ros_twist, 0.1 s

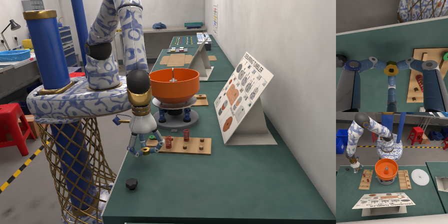R 292 -347 39, 0 0 -100, 61 79 0, 26, tips 0 -22 132, 17 10 132, -18 10 132. Base. Camera 449 -1065 506, -9 91 -40, 100 7 -6

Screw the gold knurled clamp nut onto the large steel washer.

twist: {linear: {x: 0.016, y: 0.059, z: 0.218}, angular: {x: 0.00, y: 0.00, z: 0.76}}
gripper: {position: 0.011}
thumb: {thumb_x: 0.000, thumb_y: 0.000, thumb_z: 0.000}
index: {index_x: 0.000, index_y: 0.000, index_z: 0.000}
middle: {middle_x: 0.000, middle_y: 0.000, middle_z: 0.000}
cmd_vel: {linear: {x: 0.000, y: 0.000}, angular: {z: 0.00}}
